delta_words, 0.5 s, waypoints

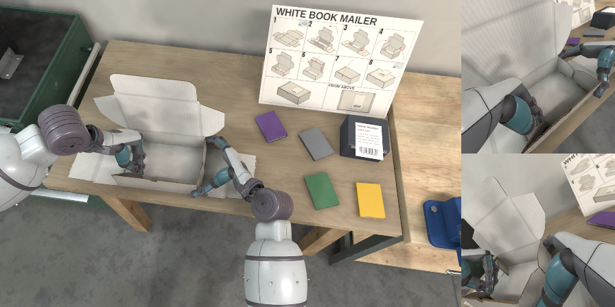R -75 794 373, -89 44 12, 13 0 99, 119, tips 20 -26 144, 32 144 144, 8 143 148. L -247 782 355, 13 92 -36, -37 -29 -88, 0, tips 17 -61 148, 30 -57 153, 5 -65 155. Base. Camera 1698, 2 89 46, 100 -2 0

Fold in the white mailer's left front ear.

R left 1 down 3 tipaway 0t497524507i500494503m498480504 L down 1 away 1 tipaway 0t501511502i503495502m500502500
